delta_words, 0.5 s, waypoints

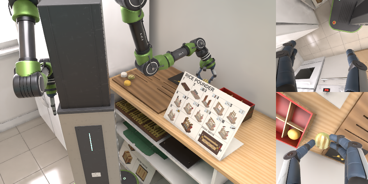R 398 831 1355, 2 100 -2, -94 2 34, 35, tips 0 -25 145, 12 27 147, -12 26 147. L -489 864 1194, -3 97 25, 12 25 -96, 126, tips 0 75 145, 12 -74 147, -12 -74 147. Base. Camera 987, -1 56 83, 100 2 0

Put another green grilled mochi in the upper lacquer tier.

R right 132 down 18 near 86 cw 24 tipright 1 close 14t500505499i500496499m500496499 L right 0 tipaway 0 B499500500
